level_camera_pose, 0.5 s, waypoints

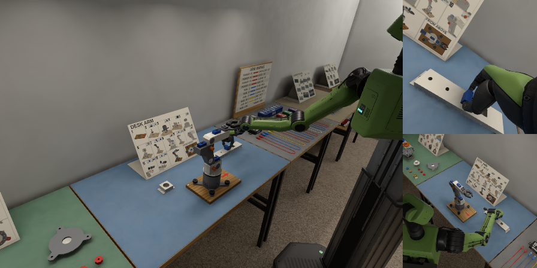R 211 779 1342, -1 100 -1, -71 0 70, 13, tips 15 27 124, 16 66 125, 6 44 68, -10 40 61. Base. Camera 826, 3 46 89, 100 -6 0
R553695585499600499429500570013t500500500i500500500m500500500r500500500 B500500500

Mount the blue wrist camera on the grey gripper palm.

R552684587499600500432500573000t502520495i502482494m500500496r500501497
